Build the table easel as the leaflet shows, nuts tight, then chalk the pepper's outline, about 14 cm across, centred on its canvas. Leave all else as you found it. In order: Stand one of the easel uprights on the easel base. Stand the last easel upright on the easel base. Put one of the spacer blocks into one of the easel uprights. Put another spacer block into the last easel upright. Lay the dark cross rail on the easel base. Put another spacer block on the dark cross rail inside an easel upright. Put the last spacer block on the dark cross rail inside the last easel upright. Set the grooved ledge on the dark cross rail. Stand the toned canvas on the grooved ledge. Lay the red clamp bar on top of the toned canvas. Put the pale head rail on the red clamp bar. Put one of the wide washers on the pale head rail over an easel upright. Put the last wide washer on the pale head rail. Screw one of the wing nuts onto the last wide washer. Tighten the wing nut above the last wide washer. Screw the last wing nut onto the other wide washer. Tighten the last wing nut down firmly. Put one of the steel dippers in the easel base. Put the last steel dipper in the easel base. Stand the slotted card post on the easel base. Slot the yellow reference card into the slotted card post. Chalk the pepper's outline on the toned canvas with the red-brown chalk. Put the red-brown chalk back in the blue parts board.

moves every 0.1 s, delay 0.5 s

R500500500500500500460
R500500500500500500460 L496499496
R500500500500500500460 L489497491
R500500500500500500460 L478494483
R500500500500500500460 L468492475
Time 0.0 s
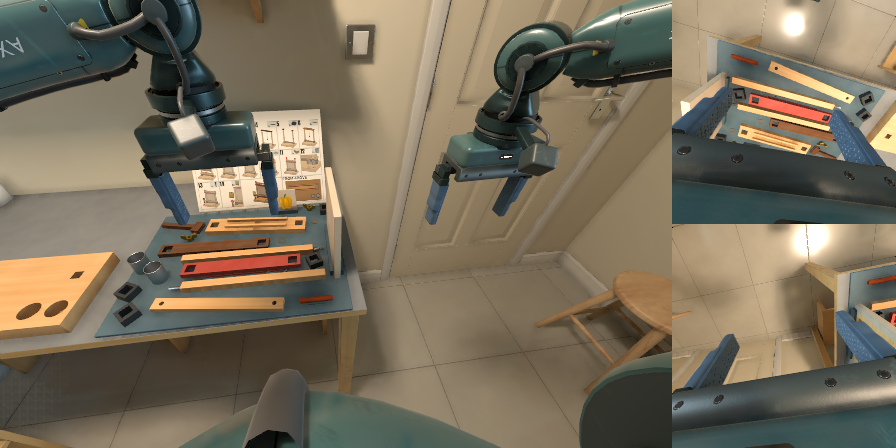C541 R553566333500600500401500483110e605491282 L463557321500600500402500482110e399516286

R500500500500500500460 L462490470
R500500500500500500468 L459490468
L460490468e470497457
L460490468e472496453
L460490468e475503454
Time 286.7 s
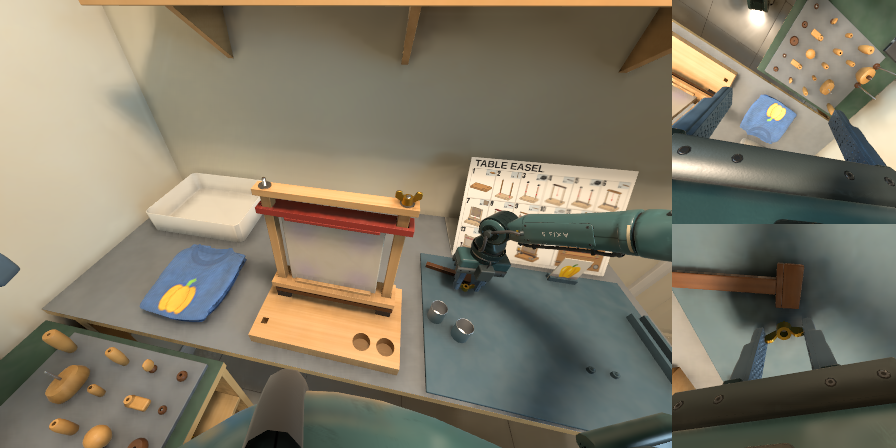C541 R586643353500600501599500488040e614544297 L415545282500600499402500482110e368523235

R459466507500481500500
R459466507500481500500
R459466507500481500500
R459466507499481500500
R459466507499481500500
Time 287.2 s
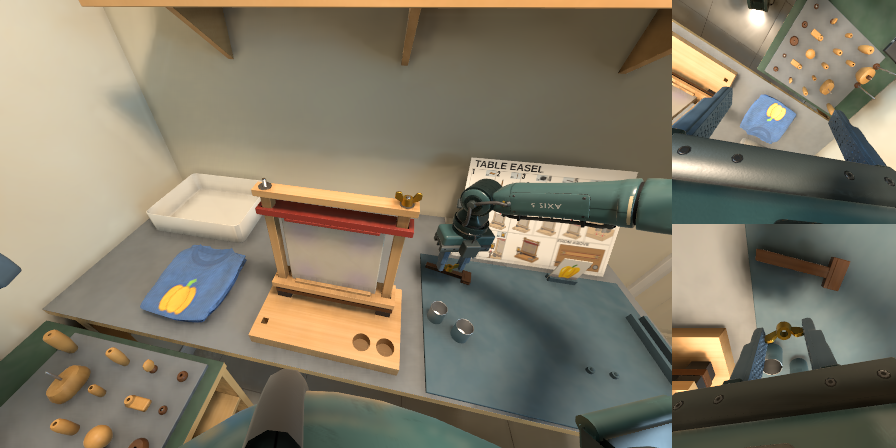C541 R570626356501600501600499507040e611538302 L415545282500600499402500482110e368523235

R459466506500481500500
R459465507500481501500e472483513
R459466506500481501500
R459466505500481500500
R458466504500481500500
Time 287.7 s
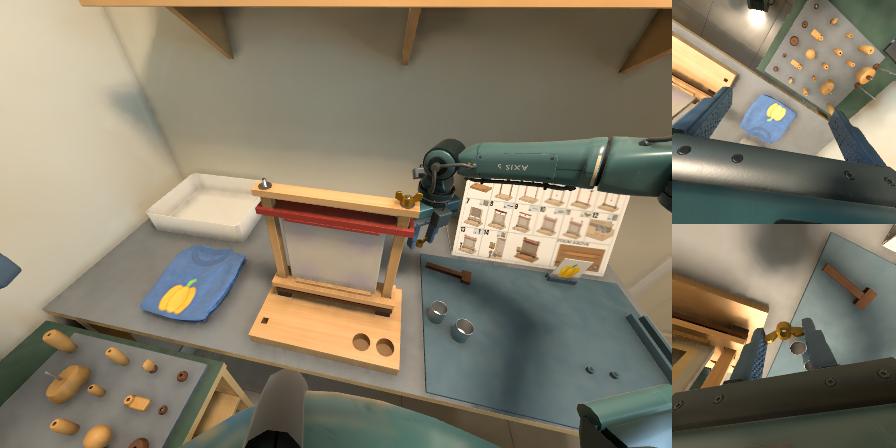C541 R547607360501600501591499541040e600532310 L415545282500600499402500482110e368523235

R458466503500481500500
R458466501500481500500
R459467499500482500500
R459467496500482500500
R458467493501481501500
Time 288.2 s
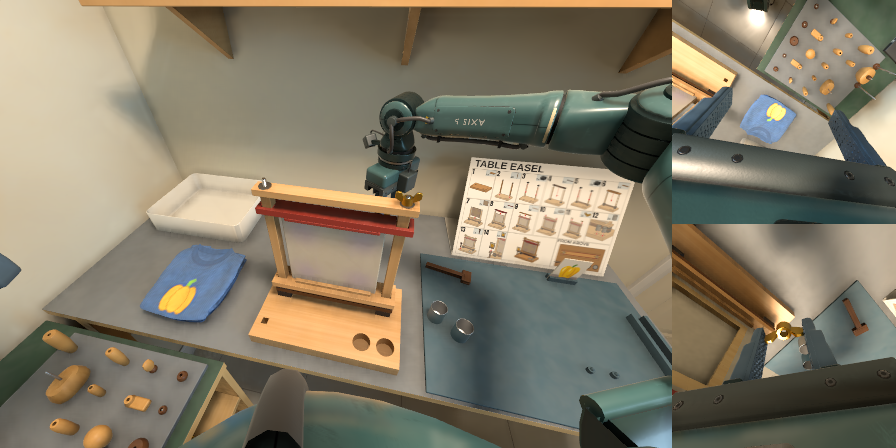C541 R525589363501600501571499571040e584524317 L415545282500600499402500482110e368523235

R458468490501481501500
R458470485500481500500
R460471482500482500500
R461472480500485500500
R462474479500489500500
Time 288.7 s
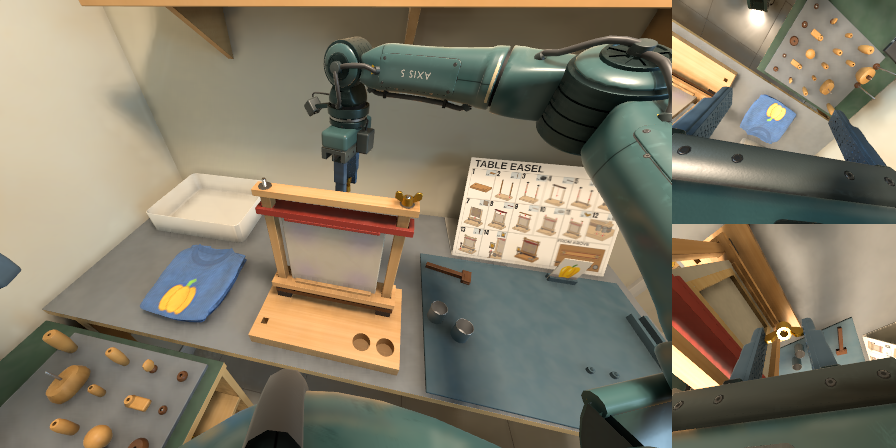C541 R503570363502600501542499591040e564517320 L415545282500600499402500482110e368523235

R469484483500494500500
R477495488
R488506494
R496511498
R500508500
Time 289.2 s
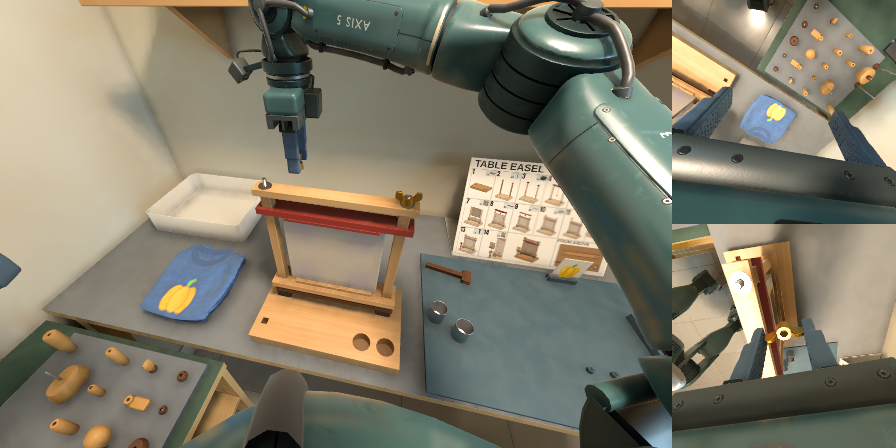C541 R480554355501600502510498600040e545511318 L415545282500600499402500482110e368523235

R501503500500499500500
hold
R500500500500500500500
hold
R497503500
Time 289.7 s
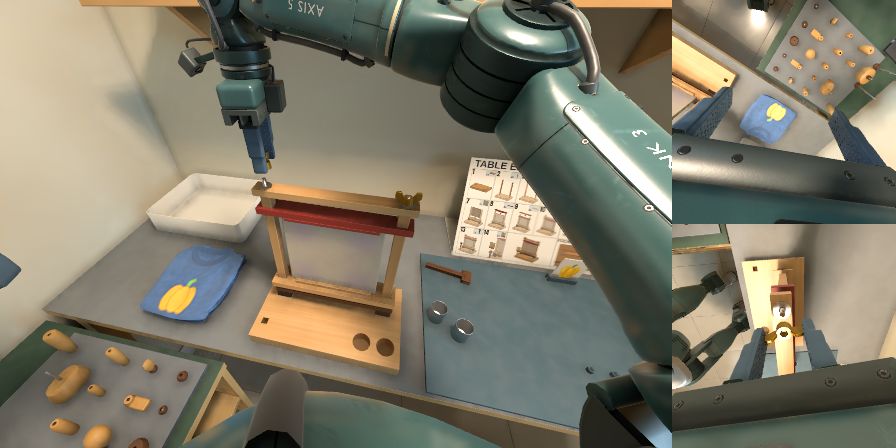C541 R470552349501600502504498600040e536510316 L415545282500600499402500482110e368523235

R494506500500501500500
R494507500
R495506500500501500500
hold
R499502501
R500502501
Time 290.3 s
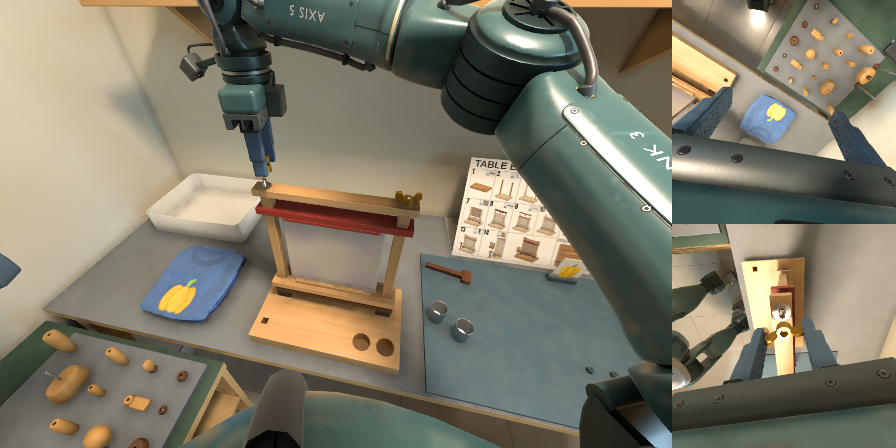C541 R470553349501600502504498600040e536511316 L415545282500600499402500482110e368523235

R500504500
R500504500
R500504500
hold
hold
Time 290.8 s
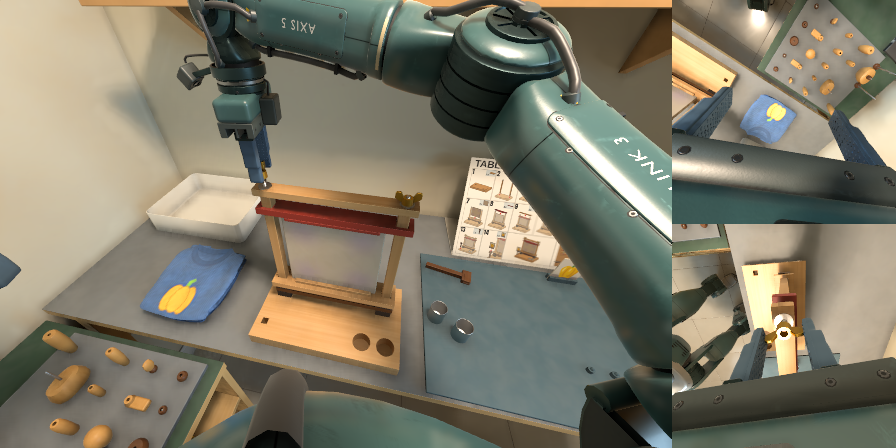C541 R468556349501600502505498600040e534512316 L415545282500600499402500482110e368523235

hold
R500501500
R500503500
R500504500
R499504500500504500500
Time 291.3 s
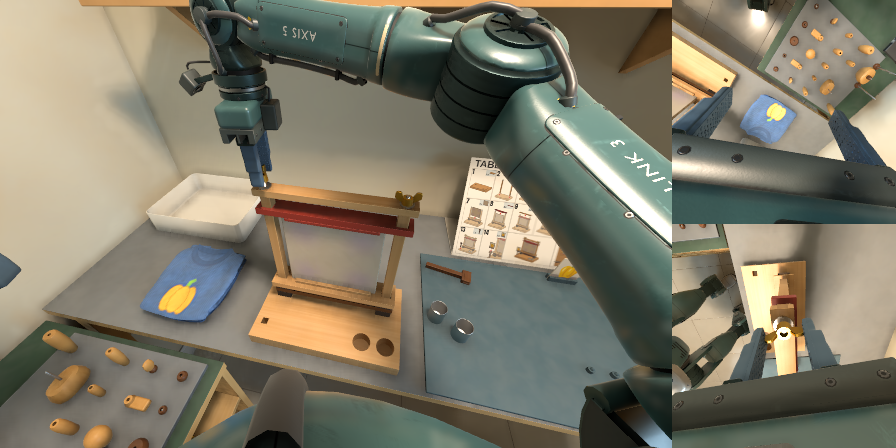C541 R468558349501600502505498600040e535513316 L415545282500600499402500482110e368523235

R499502500500523500500e500495498
R499502500500543500500
R500502500500553500500
R500502500500555500500
R500502500500555500500
R499501500500555500500
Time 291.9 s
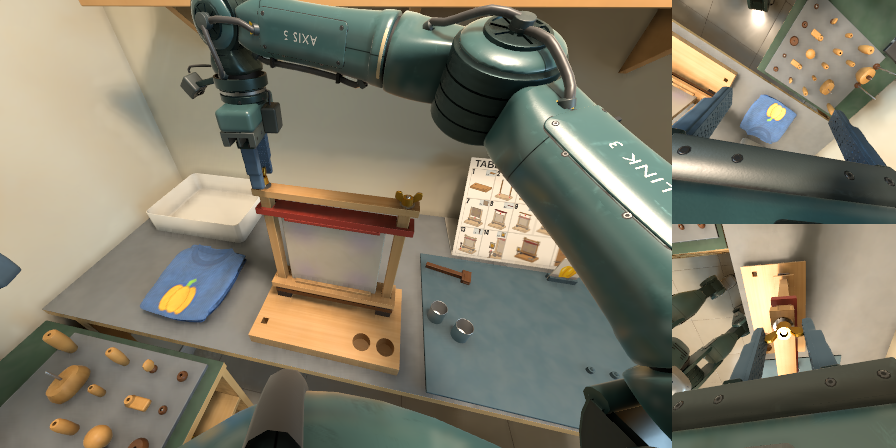C541 R467559349501600502507498600041e535513317 L415545282500600499402500482110e368523235

R499501500500556500500
R499501500500555500500
R499501500500554500500
R499501500500555500500
R499501500500555500500
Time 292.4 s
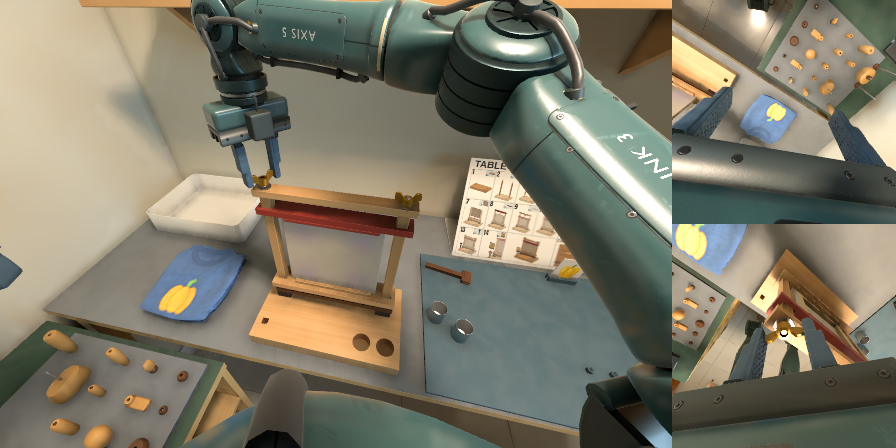C541 R468559349501600502583498556040e535510315 L415545282500600499402500482110e368523235

R499500500500555500500
R499500500501555500500e498491494
R499500500501554500500
R499500500500554501500
R499500501500551501510
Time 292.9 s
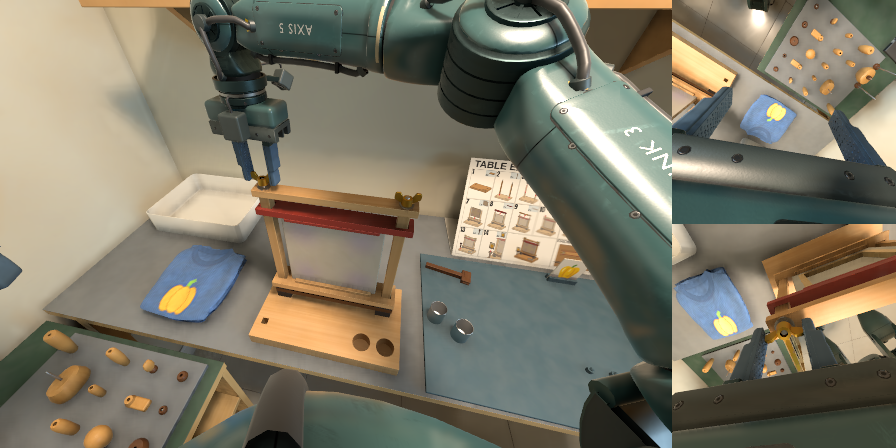C541 R467559349501600501591500458040e534508314 L415545282500600499402500482110e368523235

R499500500500532500508
R500500500501512500500
hold
R501499501500496500500
R500500500500478500500
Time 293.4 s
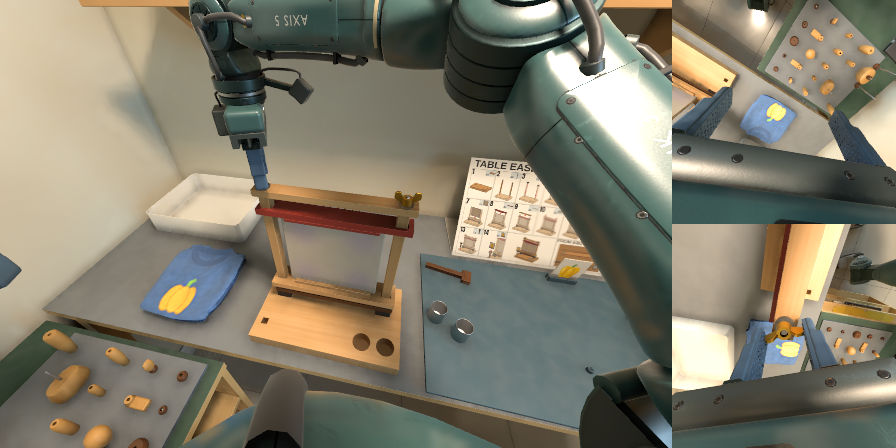C541 R468559349501600501512501401041e533504312 L415545282500600499402500482110e368523235

R500500500500458500500
R500500500500449500500
R500500500500447500500
R500500501500446500500
R501501501500446499500
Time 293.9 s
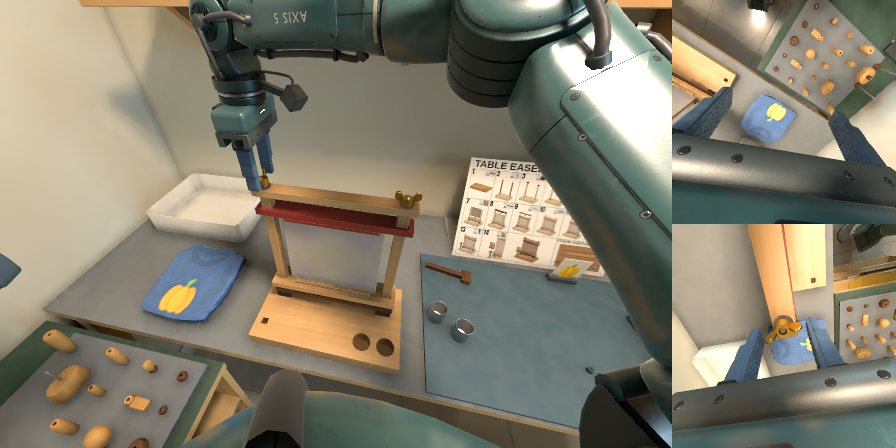C541 R468559349501600502485502401049e532503311 L415545282500600499402500482110e368523235

R501501500500447499500
R500500500500447500500
R500500500500446500500e501503502
R500500500500447500500
R500500500500447500500
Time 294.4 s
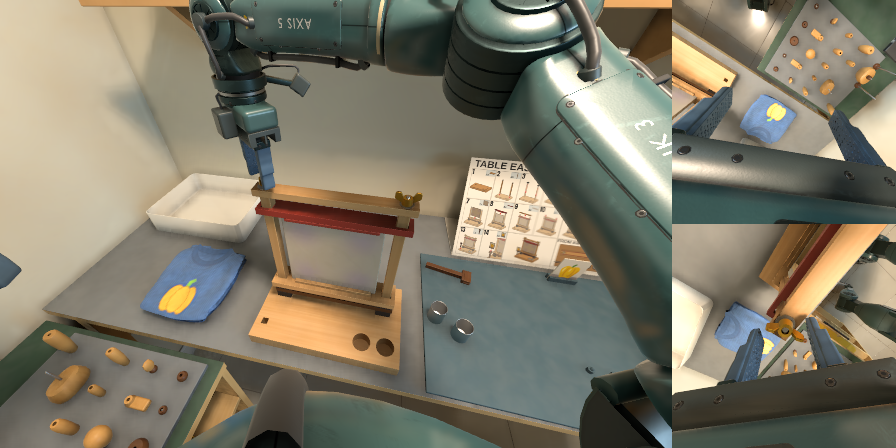C541 R467559349500600502568501427049e534506313 L415545282500600499402500482110e368523235

R500500500500446500500
R500500500500447500500
R500500500500447500500
R501500500500447500500
R501500500500447500500
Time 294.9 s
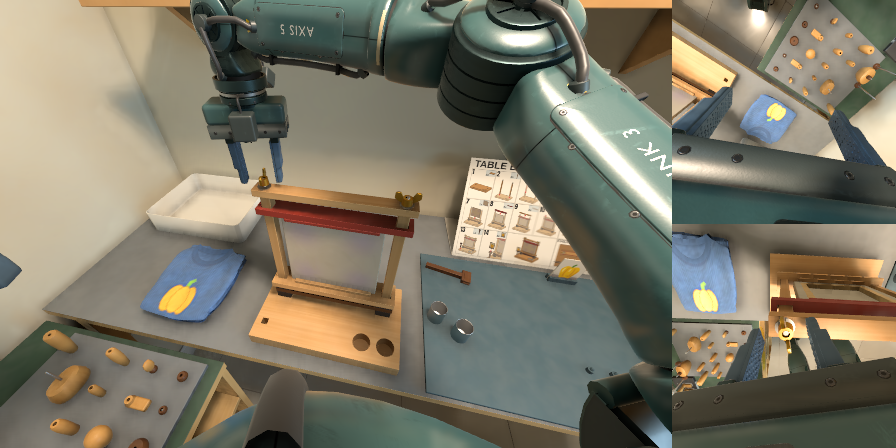C541 R467559349501600502599499516049e534509315 L415545282500600499402500482110e368523235

R500500500500447500500
R500501500500446500500
R500501500500447500500
R500500501500446500500
R500500500500446499500
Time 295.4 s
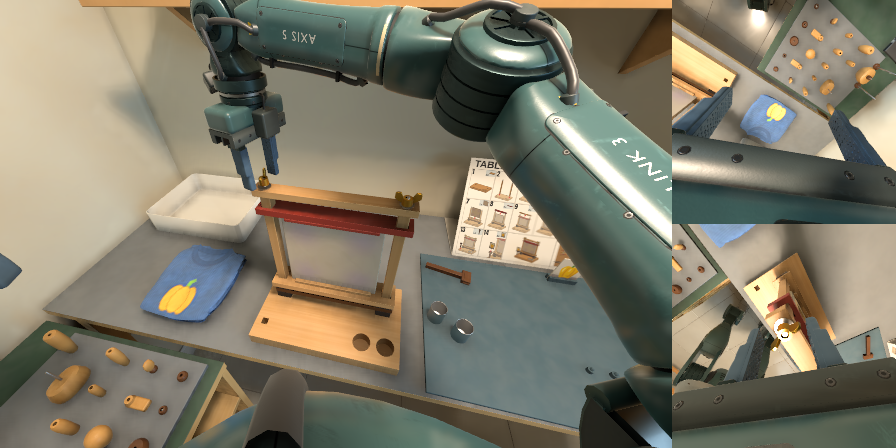C541 R467559349501600502540498592049e535512316 L415545282500600499402500482110e368523235

R500500500500447499500
R500500500500447500500e500500500
R500500500500447500500
R500500500500447500500
R500500500499450500500
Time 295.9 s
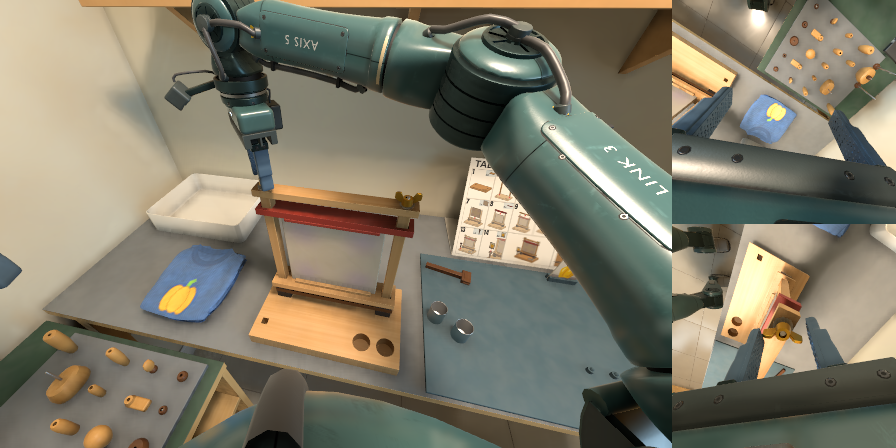C541 R467559349501600502445499583049e535515317 L415545282500600499402500482110e368523235

R500500500500468500500
R500500500500488500500
hold
hold
R500500500500500500460
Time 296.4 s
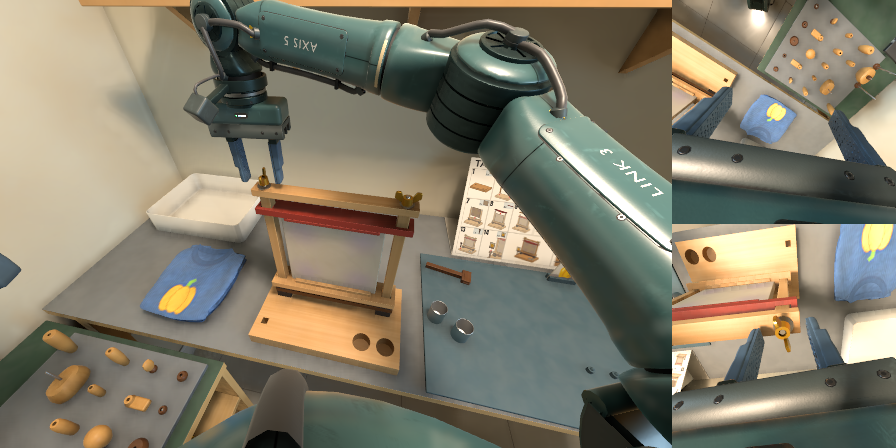C541 R467559349501600502400501500049e535516318 L415545282500600499402500482110e368523235

R500500500500500500460
R500500500500501500460
R500500500500501500462
hold
hold
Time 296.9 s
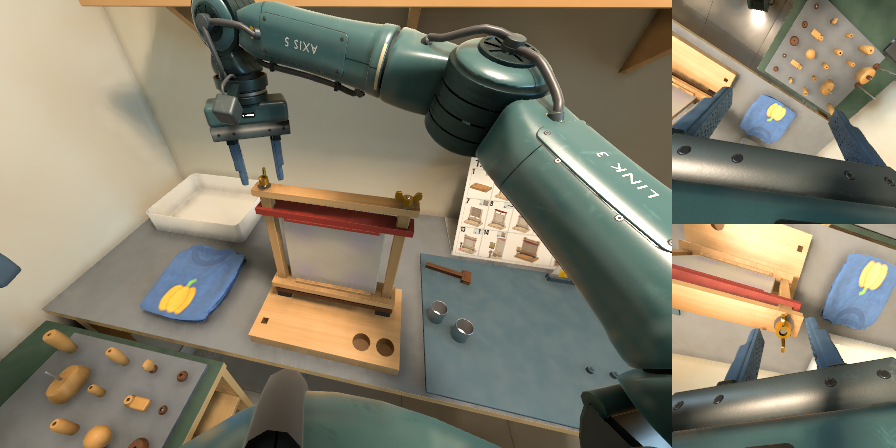C541 R467559349501600502404501471049e535517318 L415545282500600499402500482110e368523235

hold
hold
R500500500500503500500
R500500500500522500500
R500500500500542500500
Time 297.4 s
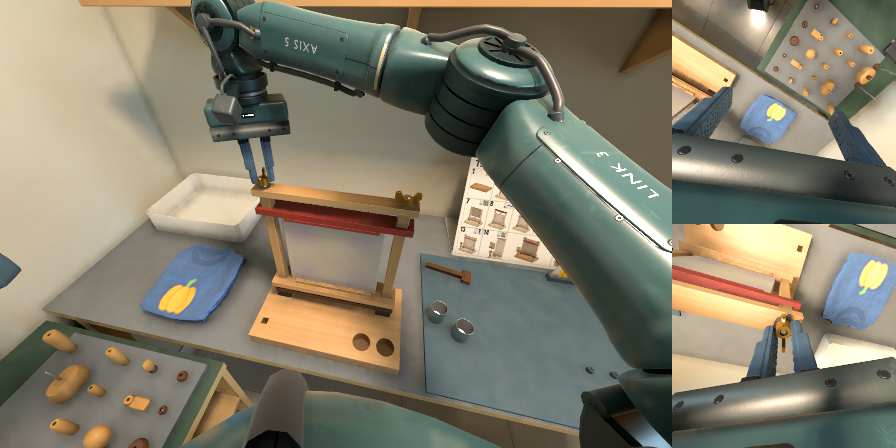C541 R467559349501600502404501472016e535517318 L415545282500600499402500482110e368523235

R500500500500551500500
R500500500500553500500
R500500500500553500500
R499500500500553500500
R499500500501553500500
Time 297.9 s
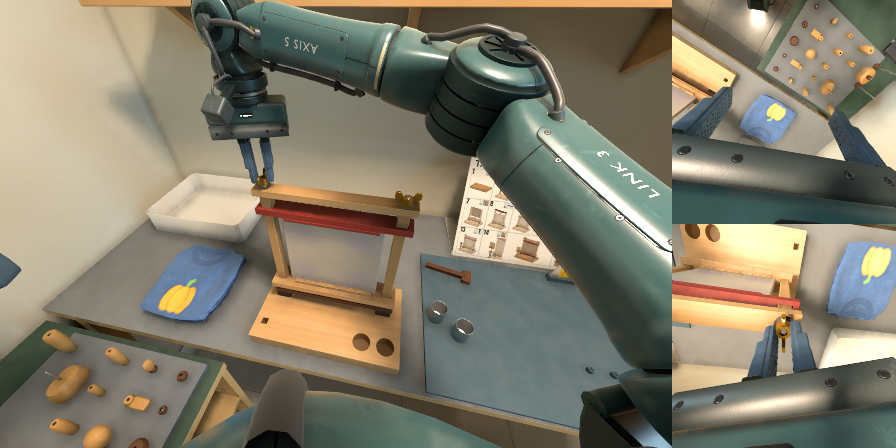C541 R467559349501600502400501503015e535516318 L415545282500600499402500482110e368523235

R499500500501554500500
R499500500500554500500
R499500500500553501500e501493498
R499500500501553501500
R500500500500553500500
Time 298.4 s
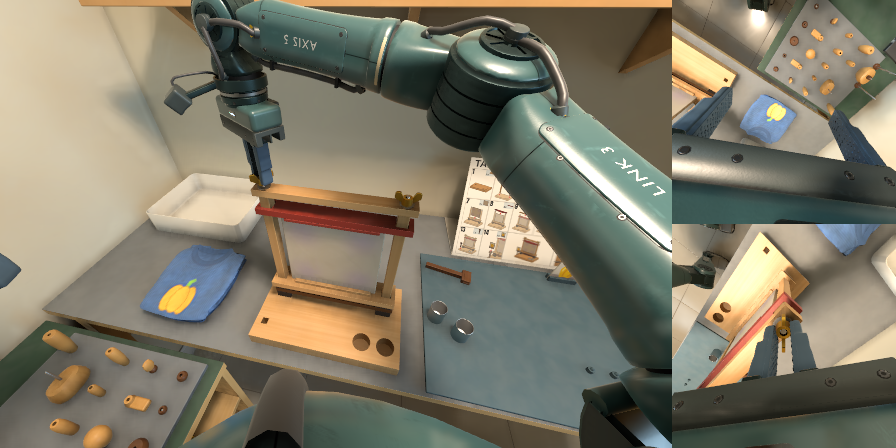C541 R467559349501600501439500579015e535515317 L415545282500600499402500482110e368523235

R500500500500554500500
R499500500500553500500
R499500500500553500500
R499500500500554500500
R499500500501553500500
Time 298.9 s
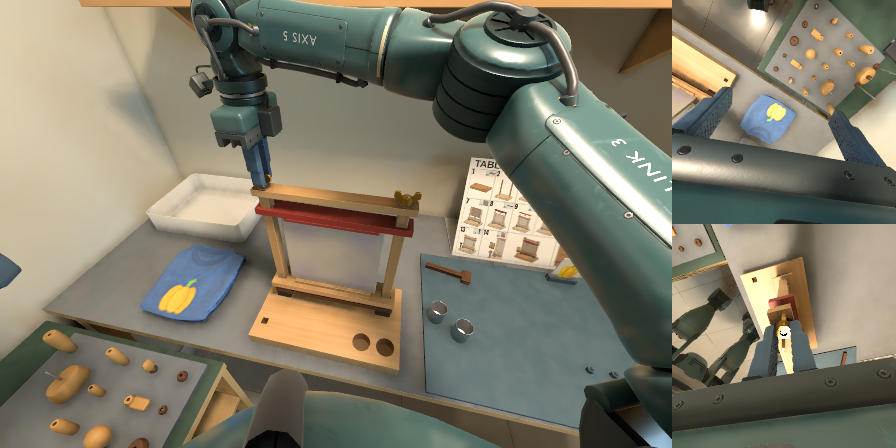C541 R467559349501600502533498594015e535512316 L415545282500600499402500482110e368523235

R500500500501553500500
R500500500500554500500
R500500501500554501500e498492496
R499500500500553500500
R499500500500553500500
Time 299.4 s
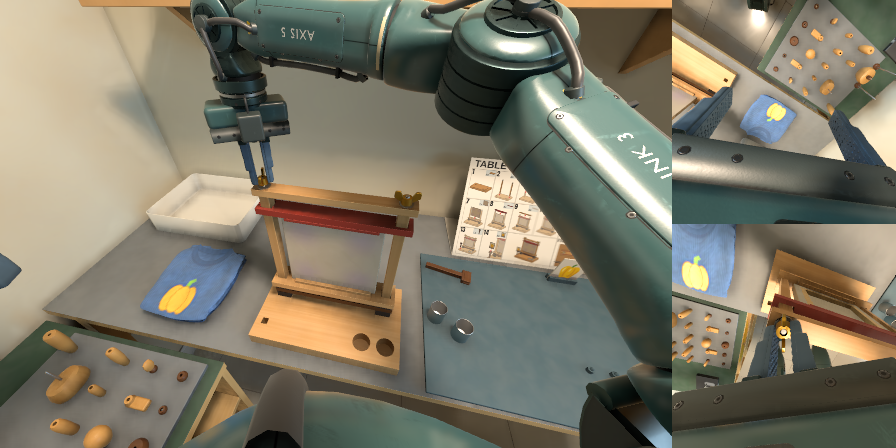C541 R467559349501600501597499524015e534510315 L415545282500600499402500482110e368523235

R500499500500553500500
R500499500500553501500
R500499500500553501500
R500499500500550500534
R500499500500531500500
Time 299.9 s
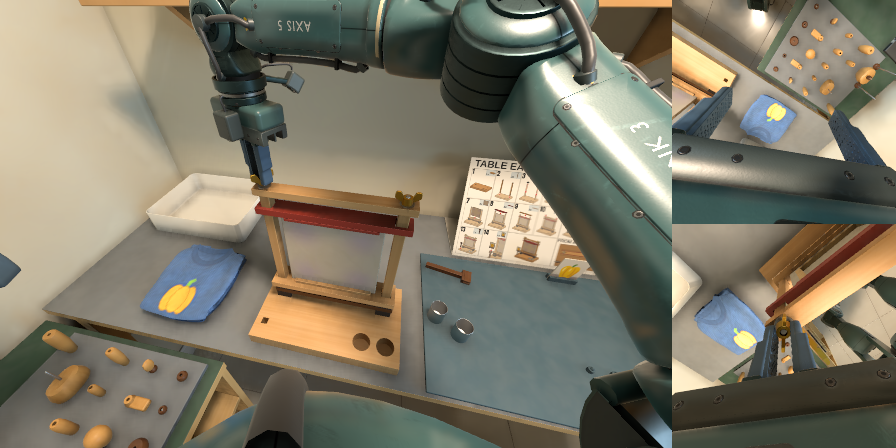C541 R467559349501600502573500432015e534507313 L415545282500600499402500482110e368523235

R500500500500512500500
hold
hold
hold
R499500499500496500500
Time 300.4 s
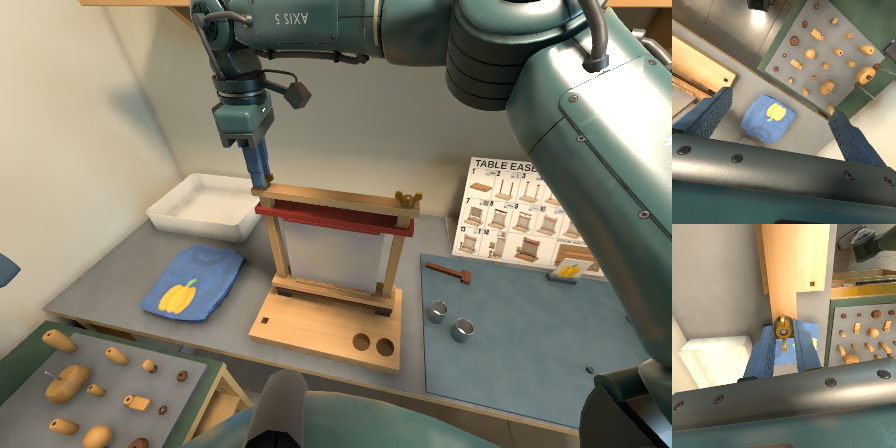C541 R467559349501600502489502401026e533503311 L415545282500600499402500482110e368523235

R500500500500477500500
R500501500500456500500
R501501501500446500500
R501500500500444499500
R500500500500444499500
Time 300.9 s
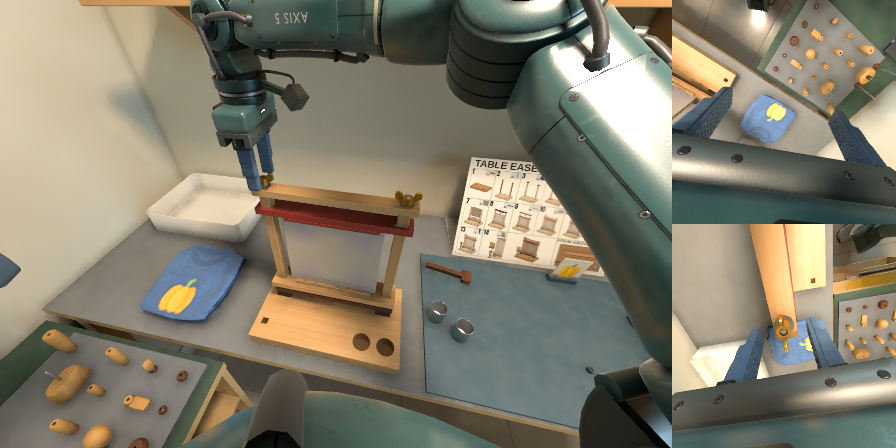C541 R467559349501600502486502401049e533503311 L415545282500600499402500482110e368523235

R500500500500444500500
R500500500500444500500
R501500500500444500500e502503502
R500500500500444500500
R500500500500443500500
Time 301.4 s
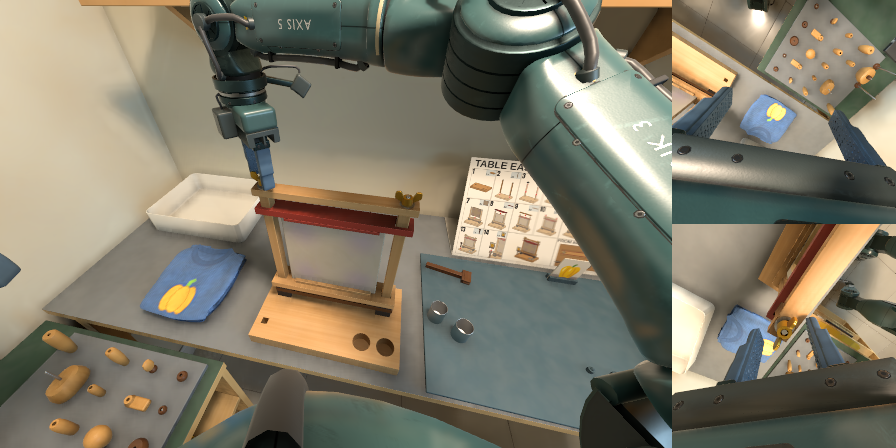C541 R467559349501600501565500424049e534506313 L415545282500600499402500482110e368523235

R500501500500444500500
R500500500500444500500
R500500501500444500500
R500500501500444500500
R501500500500444500500
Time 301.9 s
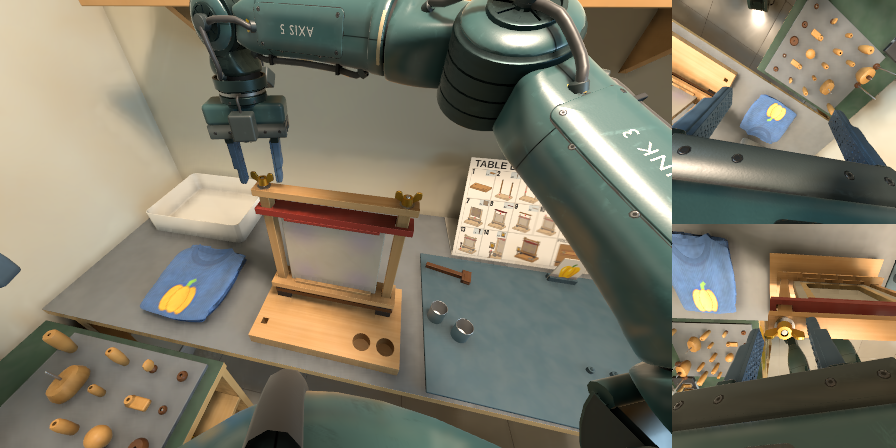C541 R467559349501600502599499517049e534509315 L415545282500600499402500482110e368523235

R501500500500444500500
R500500500500444500500
R500501500500444500500
R500500500500444500500
R500500500500445499500e499501500
